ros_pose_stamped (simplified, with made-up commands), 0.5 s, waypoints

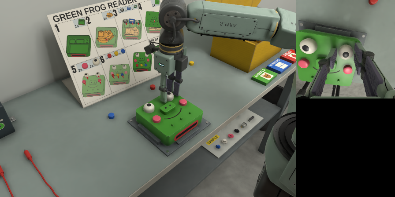R 638 -47 73, 0 0 -100, 30 -95 0, 38. Camera 162 342 555, 64 -42 -64, -56 -83 -1
pose: {position: {x: 0.6375, y: -0.0467, z: 0.0730}, orientation: {x: 0.988, y: 0.153, z: 0.000, w: 0.001}}
gripper: {position: 0.0381}

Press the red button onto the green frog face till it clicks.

pose: {position: {x: 0.6469, y: -0.0488, z: 0.0947}, orientation: {x: 0.988, y: 0.141, z: 0.056, w: 0.016}}
gripper: {position: 0.0411}
